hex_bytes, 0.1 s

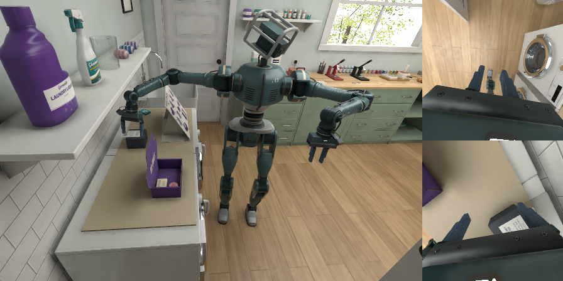R -430 670 1065, -4 96 -27, -97 3 25, 104. L 492 582 753, -2 99 -11, -100 -1 8, 36. Base. Camera 1671, 2 55 83, 100 -4 0

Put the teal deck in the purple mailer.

7C78897CD8038277CE0D5800800800800800800ACF800800800
